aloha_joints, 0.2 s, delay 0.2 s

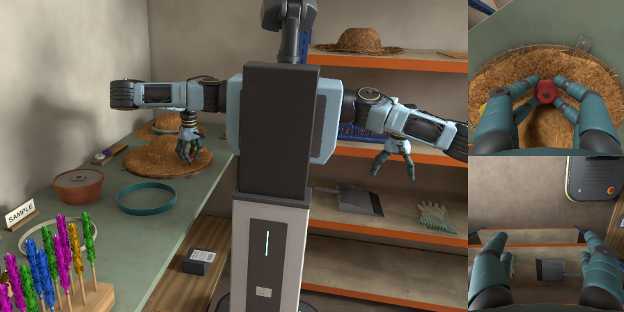R joints 114 117 -122 139 75 -91 -65, 271 -388 845, 0 0 -100, 0 100 0, 112, tips 19 -66 131, 19 66 131, -19 66 131, -19 -66 131. L joints 89 107 -110 134 75 -75 3, 287 389 809, 1 0 -100, -90 44 0, 20, tips 19 18 130, 19 -18 131, -19 -18 130, -19 18 130. Torso joints 635. Base. Camera -1047 -89 1386, 91 20 -37, 22 -97 3
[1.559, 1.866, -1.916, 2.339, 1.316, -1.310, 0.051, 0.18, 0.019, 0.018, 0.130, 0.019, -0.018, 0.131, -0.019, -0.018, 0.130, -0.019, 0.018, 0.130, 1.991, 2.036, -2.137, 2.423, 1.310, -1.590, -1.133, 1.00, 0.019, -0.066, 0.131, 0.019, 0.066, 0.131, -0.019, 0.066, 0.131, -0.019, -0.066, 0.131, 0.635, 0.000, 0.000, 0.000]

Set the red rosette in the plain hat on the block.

[1.546, 1.857, -1.932, 2.329, 1.300, -1.285, 0.056, 0.04, 0.019, 0.017, 0.129, 0.019, -0.015, 0.129, -0.019, -0.014, 0.130, -0.019, 0.016, 0.130, 1.991, 2.035, -2.137, 2.423, 1.310, -1.590, -1.133, 1.00, 0.019, -0.066, 0.131, 0.019, 0.066, 0.131, -0.019, 0.066, 0.131, -0.019, -0.066, 0.131, 0.635, 0.000, 0.000, 0.000]
